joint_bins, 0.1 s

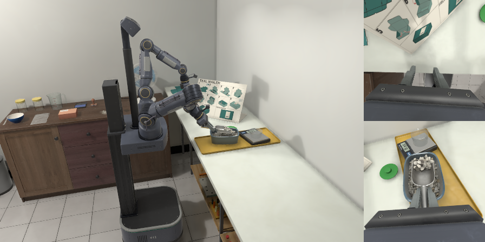R joints 22 51 46 129 -124 70 119, 475 -145 94, 66 -14 -74, -21 -98 0, 16. L joints -8 7 -14 120 -25 44 8, 389 280 183, 17 0 -98, 0 -100 0, 46. Torso joints 578. Base. Camera 47 -1743 935, 12 90 -43, 99 -16 -4

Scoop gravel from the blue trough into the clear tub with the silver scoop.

119 135 124 129 121 145 143 0 128 128 128 128 128 128 128 107 128 128 128 128
